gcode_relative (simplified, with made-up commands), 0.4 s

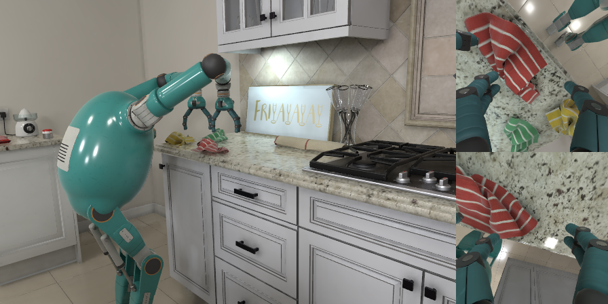R 434 -247 1025, 0 -2 -100, 44 -90 2, 107, tips 0 -63 146, 12 62 146, -12 61 146. L 387 -83 1031, 0 -1 -100, -71 70 -1, 108, tips 0 63 146, 12 -62 147, -12 -62 147. Base. Camera -571 -1621 1242, 58 79 -19, 80 -60 -3

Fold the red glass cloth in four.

T1 G91 G1 X-1.8 Y0.3 Z-9.4 A0.0 B0.0 C0.0 S80.5
T1 M100 (thumb) 0.0 7.8 0.1
T1 M100 (index) 0.0 -15.6 0.0
T1 M100 (middle) 0.0 -15.6 0.0
T2 G91 G1 X-1.5 Y-0.9 Z-10.7 A0.0 B0.0 C0.0 S81.7
T2 M100 (thumb) 0.0 -8.2 0.3
T2 M100 (index) 0.0 13.9 0.2
T2 M100 (middle) 0.0 15.0 0.2
